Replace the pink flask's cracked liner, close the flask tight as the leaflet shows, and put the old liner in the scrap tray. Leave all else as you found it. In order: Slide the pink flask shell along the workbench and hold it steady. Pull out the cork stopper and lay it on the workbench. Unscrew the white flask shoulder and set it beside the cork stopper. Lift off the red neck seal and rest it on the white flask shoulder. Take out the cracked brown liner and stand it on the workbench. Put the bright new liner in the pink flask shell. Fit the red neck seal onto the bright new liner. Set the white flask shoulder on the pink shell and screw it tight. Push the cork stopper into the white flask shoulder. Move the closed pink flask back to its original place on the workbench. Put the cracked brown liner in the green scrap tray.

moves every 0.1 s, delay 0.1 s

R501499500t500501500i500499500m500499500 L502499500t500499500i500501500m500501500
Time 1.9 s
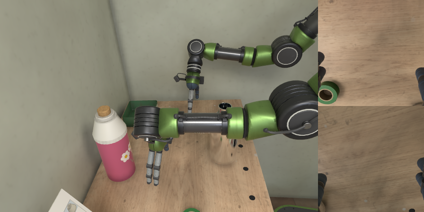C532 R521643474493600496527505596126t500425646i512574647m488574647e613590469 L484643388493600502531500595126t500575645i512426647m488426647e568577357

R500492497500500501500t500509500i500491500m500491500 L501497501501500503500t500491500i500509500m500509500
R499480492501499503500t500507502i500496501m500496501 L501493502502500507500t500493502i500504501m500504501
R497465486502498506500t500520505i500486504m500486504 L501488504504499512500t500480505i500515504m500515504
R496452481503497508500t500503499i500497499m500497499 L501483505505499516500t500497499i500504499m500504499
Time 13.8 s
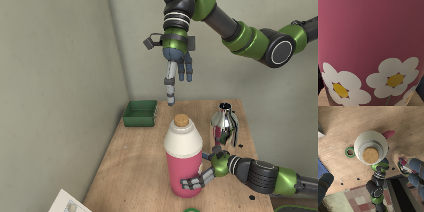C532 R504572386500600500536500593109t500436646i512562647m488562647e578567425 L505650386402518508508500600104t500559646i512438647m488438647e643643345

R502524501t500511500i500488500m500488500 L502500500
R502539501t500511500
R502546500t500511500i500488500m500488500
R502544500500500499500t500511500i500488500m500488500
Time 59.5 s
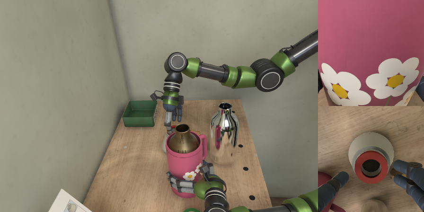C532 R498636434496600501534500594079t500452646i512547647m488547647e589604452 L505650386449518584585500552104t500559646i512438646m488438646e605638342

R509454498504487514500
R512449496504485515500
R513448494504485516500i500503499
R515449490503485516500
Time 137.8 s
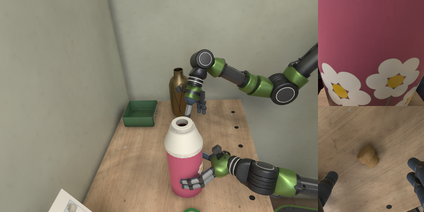C532 R520642446500600500559500581113t500435648i512565649m488565648e608624456 L505650387402518510511500599104t500559645i512438646m488438647e643643346

Ri500505498
R501501500t500500498i500500498m500500498
R500505500t500510499i500490499m500490499
R500511500t500511500i500489500m500489500
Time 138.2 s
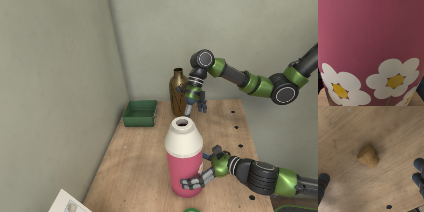C532 R520643446500600500559500581114t500434646i512565647m488564647e608624456 L505650387402518510511500599104t500559645i512438646m488438647e643643346

R499519500t500511500i500489500m500488500
R499524500t500512500i500488500m500488500
R499525500t500511500i500489500m500488500
R500522500t500511500i500489500m500488500
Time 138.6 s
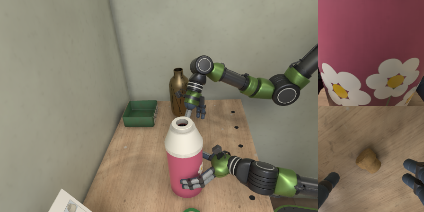C532 R519650446500600500559500581084t500449646i512550647m488550647e610625456 L505650387402518510511500599104t500559645i512438646m488438647e643643346

R501519500t500511500i500488500m500488500
R501516500t500511500i500488500m500488500
R501514500t500512500i500488500m500488500
R501511500t500512500i500488500m500488500
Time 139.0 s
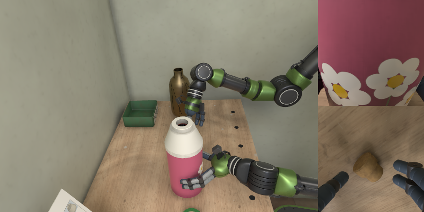C532 R519657446500600500559500581057t500462646i512537647m488536647e612626456 L505650387402518510511500599104t500559645i512438646m488438647e643643346

Rt500512500i500488500m500488500
Ri500492500m500493500
R501500500t500509497i500493498m500493498
Rt500518493i500487496m500487496
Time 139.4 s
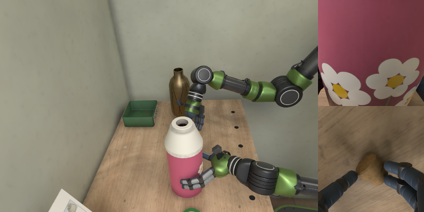C532 R519658446500600500559500581035t500473645i512526646m488525647e613627456 L505650387402518510511500599104t500559645i512438646m488438647e643643346

Rt500512495i500492497m500491497
Rt500510497i500491498m500491498
Rt500502501i500494499m500498500
R501498500t500497503i500497501m500502502
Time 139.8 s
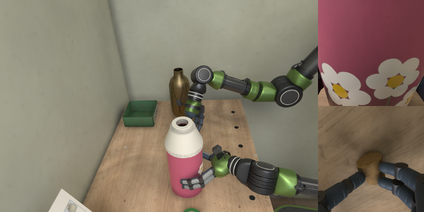C532 R519658446500600500559500581017t500484642i512520645m488515644e613627456 L505650387402518510511500599104t500559645i512438646m488438647e643643346

R501490500i500500501
R501478498t500500501i500499501m500501501
R500460492499501500500t500502500m500499500
R499447484t500504500i500498500m500497500
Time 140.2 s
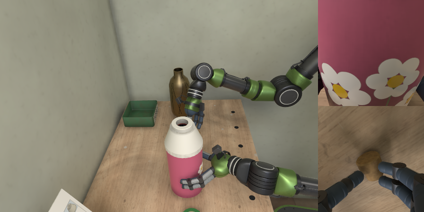C532 R519652445500600500559500581019t500482644i512518646m488517645e611626456 L505650387402518510511500599104t500559645i512438646m488438647e643643346

R498441478t500499502i500500501m500501501
R499457482t500506498i500494499m500495499
Rt500497501i500500501m500502501
hold
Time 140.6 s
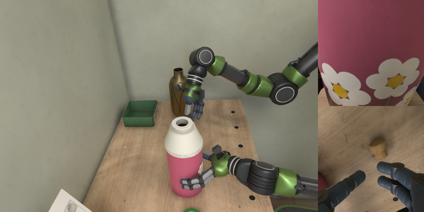C532 R519636439500600499559501580013t500485644i512515646m488515645e605621454 L505650386402518510511500599104t500559645i512438646m488438647e643643346

Rt500496502i500503501m500503501 Lt500454496i500538499m500537499
L501498500
R501499500
hold
hold
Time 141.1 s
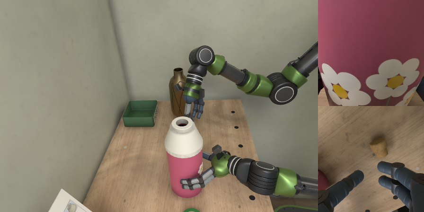C532 R519636439500600499560501580020t500481646i512518647m488518646e605621454 L505650386402519510511500599104t500559645i512438646m488438647e643643346

hold
Rt500498500i500501500m500502500
R501499501t500490500i500510500m500510500
R499504504499497496500t500482500i500518500m500518500
R497510508497494492500t500476500i500524500m500524500
R494516513496491487500t500480500i500521500m500521500
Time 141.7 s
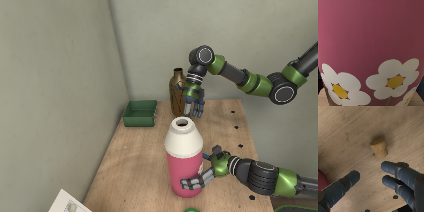C532 R518637440503600499558499581044t500468646i512530647m488530647e603620454 L505650386402519510511500599104t500559645i512438646m488438647e643643346

R493520516496489484500
R493523516497487482500
R495524514497487481500
R498522509498488483500
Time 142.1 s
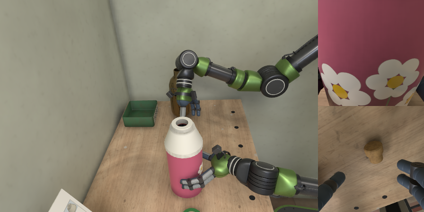C532 R516644445523597496546493589077t500453646i512546647m488546647e593609458 L505650386402519510511500599104t500559645i512438646m488438647e643643346

R500520505499490486500
R503520502499493491500
R504521500
R505523500
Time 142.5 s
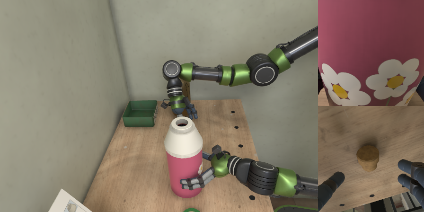C532 R516652447539592498533488593077t500452646i512547647m488547647e587600459 L505650386402519510511500599104t500559645i512438646m488438647e643643346

R504523500
R504521500
R502517500
R502510500
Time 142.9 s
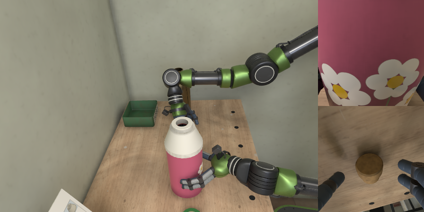C532 R517660447539592498533488594077t500452646i512547647m488547647e587601459 L505650386402519510511500599104t500559645i512438646m488438647e643643346

hold
hold
hold
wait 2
R502499501
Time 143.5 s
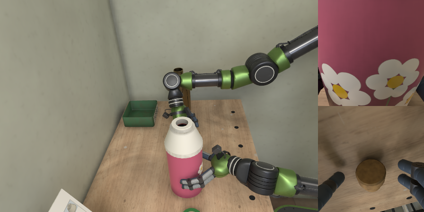C532 R517662447539592498533488594077t500452646i512547647m488547647e587601459 L505650386402519510511500599104t500559645i512438646m488438647e643643346

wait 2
R502498500t500507500i500492500m500492500
R502497500t500511500i500488500m500488500
Rt500511500i500488500m500488500
R502499500t500512500i500488500m500488500
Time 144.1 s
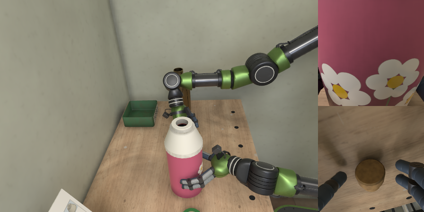C532 R517662447539592498533488594062t500460646i512539647m488539647e587601459 L505650386402519510511500599104t500559645i512438646m488438647e643643346

Rt500512500i500488500m500488500
Rt500513500i500487500m500488500
Rt500512500i500488500m500488500
Rt500511496i500492497m500493498
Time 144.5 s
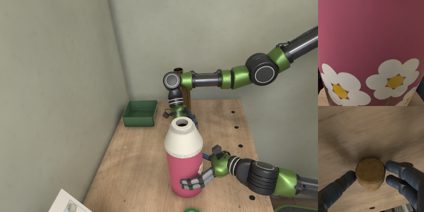C532 R517662447539592498533488594036t500473646i512527647m488525647e587601459 L505650386402519510511500599104t500559645i512438646m488438647e643643346

Rt500525489i500480493m500484494
Rt500532483i500473489m500478491
Rt500525488i500476491m500483493
R502497501t500526489i500473490m500480493
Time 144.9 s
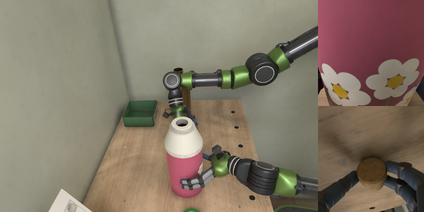C532 R517662447539592498533488594031t500477644i512527647m488523646e587601459 L505650386402519510511500599104t500559645i512438646m488438647e643643346

R502489501t500525490
R502479500
R502473498501499503500
R502471497502498506500
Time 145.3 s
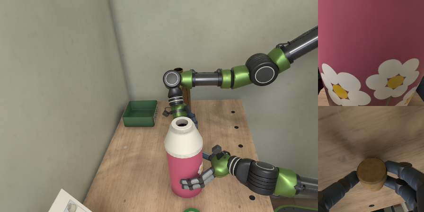C532 R517657447539592498533488594031t500477644i512527647m488523646e588602458 L505650386402519510511500599104t500559645i512438646m488438647e643643346

R503467493503497512500
R504460489504495517500
R505456485505494520500t500527488i500471489m500479492
R506454484505494521500t500531486i500468488m500476491
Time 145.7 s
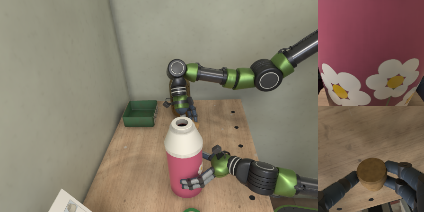C532 R517646444524597503531490595031t500477644i512527647m488523646e594610455 L505650386402518510511500599104t500559645i512438646m488438647e643643346

R505454483504494521500t500534483i500466485m500473489
R505454482503493521500t500535482i500464484m500472488
R504454480502493522500
R504454479502493522500
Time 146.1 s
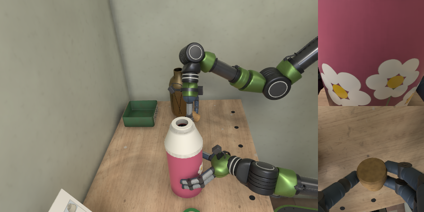C532 R517630438497600509526492596031t500477644i512527647m488522646e599616451 L505650386402518510511500599104t500559645i512438646m488438647e643643346

R504454477501493521500
R504454476501493521500
R504455474501493521500
R503456472500492522500
